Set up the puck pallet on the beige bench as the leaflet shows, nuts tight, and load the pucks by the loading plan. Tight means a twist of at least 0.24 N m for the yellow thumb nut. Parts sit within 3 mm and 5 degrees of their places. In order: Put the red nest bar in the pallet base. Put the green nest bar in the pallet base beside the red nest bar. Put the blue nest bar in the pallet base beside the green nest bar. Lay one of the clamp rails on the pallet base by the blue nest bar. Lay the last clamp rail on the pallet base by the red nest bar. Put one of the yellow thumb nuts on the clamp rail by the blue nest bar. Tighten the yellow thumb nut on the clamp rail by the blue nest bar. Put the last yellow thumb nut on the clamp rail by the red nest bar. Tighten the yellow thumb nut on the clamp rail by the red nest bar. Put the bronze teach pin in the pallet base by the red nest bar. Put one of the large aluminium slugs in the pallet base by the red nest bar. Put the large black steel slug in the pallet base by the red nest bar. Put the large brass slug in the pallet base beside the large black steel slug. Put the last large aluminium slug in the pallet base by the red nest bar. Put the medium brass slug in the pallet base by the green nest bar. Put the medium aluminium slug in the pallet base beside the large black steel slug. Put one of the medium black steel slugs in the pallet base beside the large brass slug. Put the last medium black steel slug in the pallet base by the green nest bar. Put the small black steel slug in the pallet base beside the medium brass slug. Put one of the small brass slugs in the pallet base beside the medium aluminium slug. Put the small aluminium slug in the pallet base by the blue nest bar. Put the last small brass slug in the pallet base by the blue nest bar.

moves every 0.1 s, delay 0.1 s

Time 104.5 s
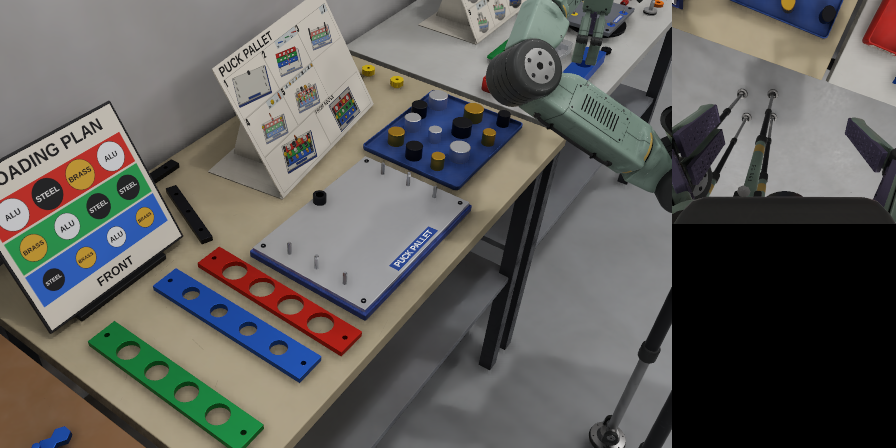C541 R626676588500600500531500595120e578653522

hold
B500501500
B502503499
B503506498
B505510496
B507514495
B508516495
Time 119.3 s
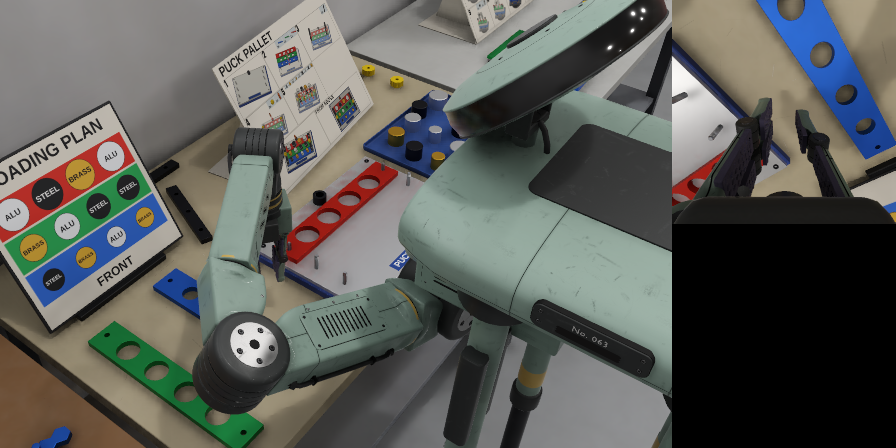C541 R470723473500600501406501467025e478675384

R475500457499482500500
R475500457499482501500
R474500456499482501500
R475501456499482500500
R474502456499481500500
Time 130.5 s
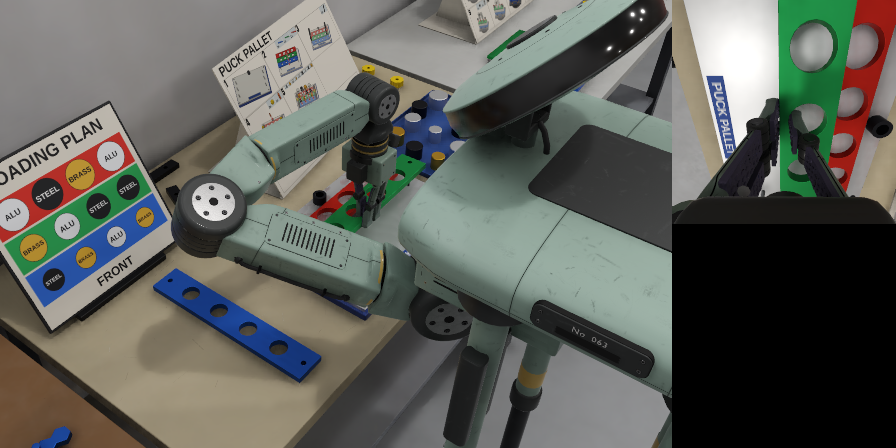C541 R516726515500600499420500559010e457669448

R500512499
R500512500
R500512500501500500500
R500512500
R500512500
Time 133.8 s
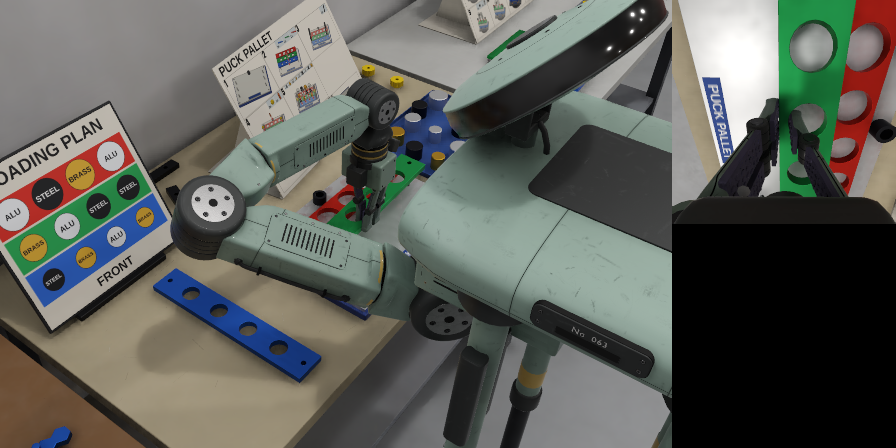C541 R516727515500600500420500560010e457670447

R501513500
R500512500
R500512500
R500511500
R500506500
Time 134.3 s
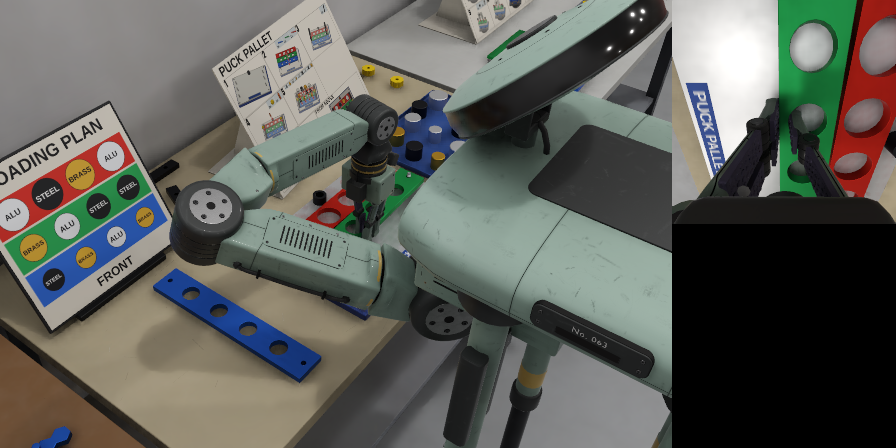C541 R517735515500600499420500560010e456672449

R500501500502500499500
hold
hold
R500502500500500500511
hold
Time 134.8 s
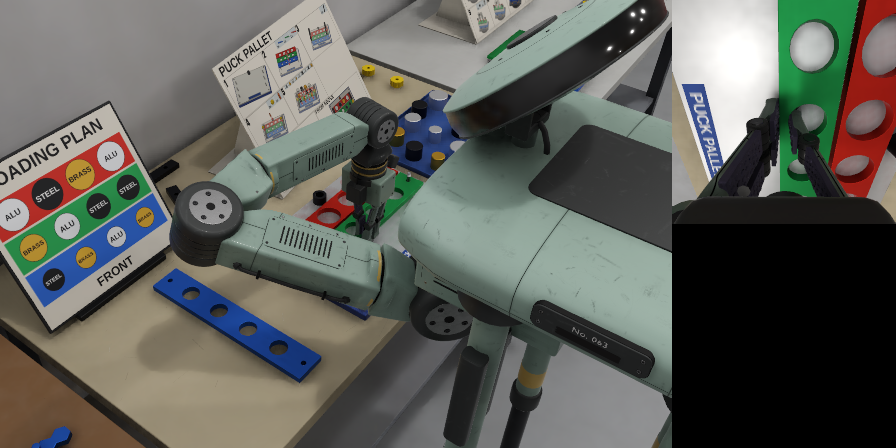C541 R517735515500600500420500560010e456673448

hold
hold
hold
hold
R500496499
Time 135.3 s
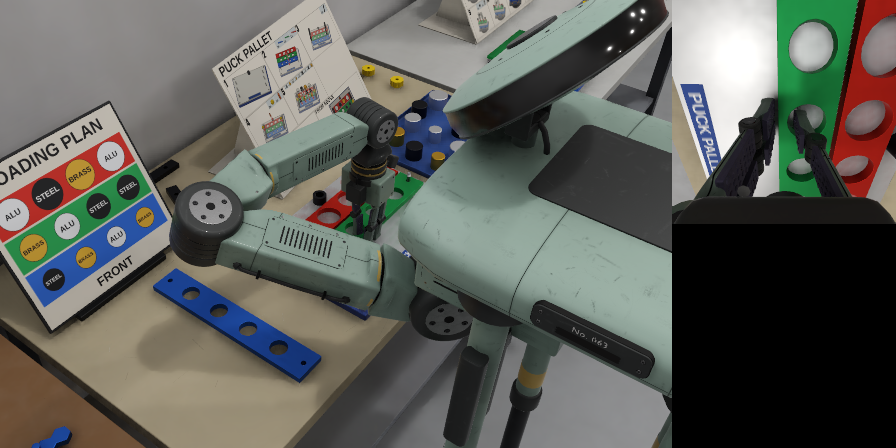C541 R516735515500600500420500560021e456673448

R500487498
R493479493500505500509
R483476482500514500500
R475481473500521500500
R470489468500525500500
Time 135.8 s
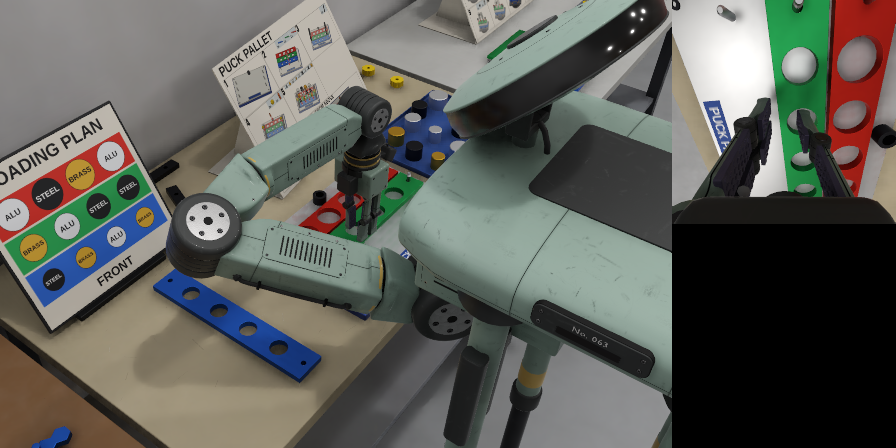C541 R509725506500600501436499577030e455674437

R467495466499527500500e502517445
R467499465499527500500e511505442
R467500464499527500500e516504442
R467501464499527501500e521500442
R467501465500527501500e527496444
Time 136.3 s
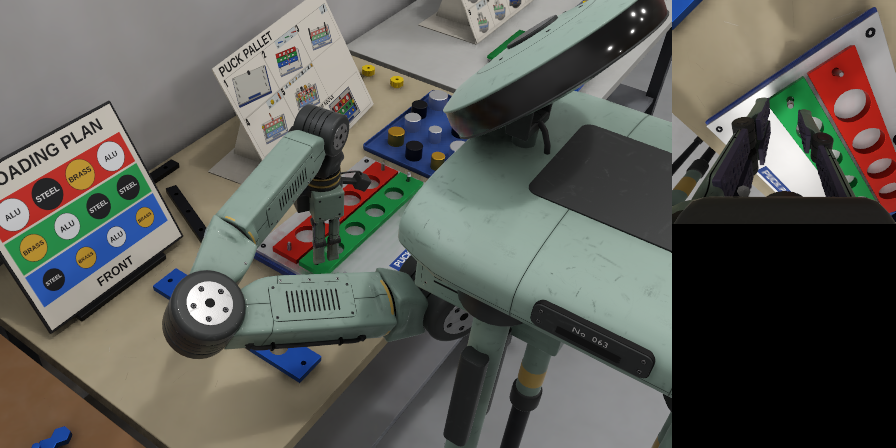C541 R491724488500600501480499598030e462680406

R467500465500527501500e529498448
R467500465499527500500e528503455
R466500464499528500500e531499459
R467500465499528501500e533493463
R468501466500527501500e532493469
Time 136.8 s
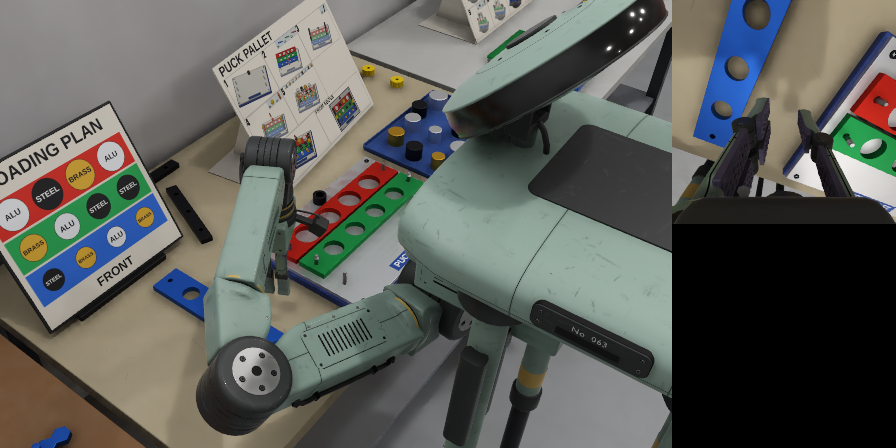C541 R475724470500600501526499597030e478679381

R468506467500526501500e527502475
R471512469499524501500e519514479
R479517477499518501500
R488519488500510500500
R495515496499504500500
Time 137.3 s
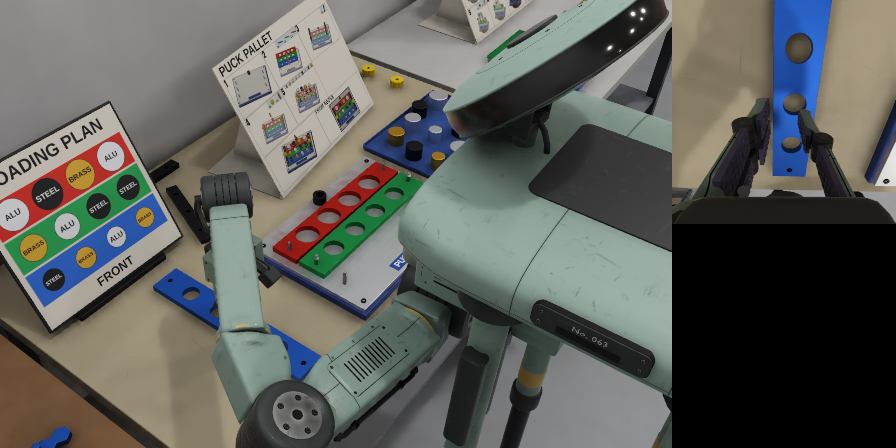C541 R462731457501600501559499581030e488686371

R499507499499501501500
hold
hold
hold
R501509500
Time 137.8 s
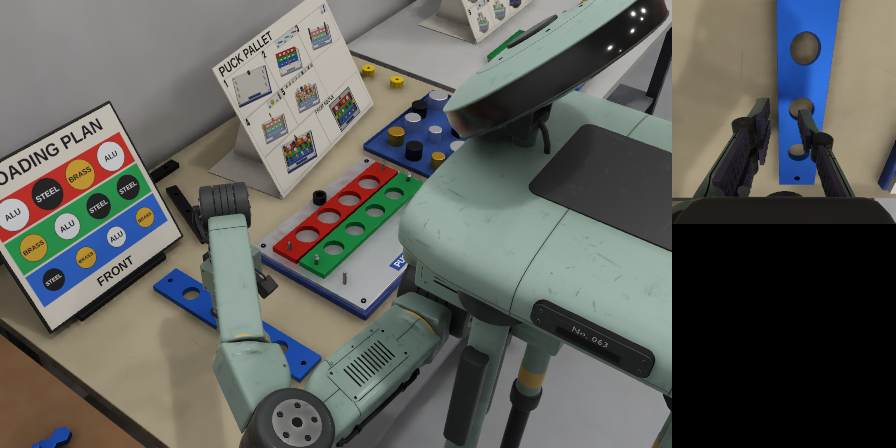C541 R462733456500600500560500580030e488687371

R501518500
R500519500
R500514500500500500470
R501508500
hold
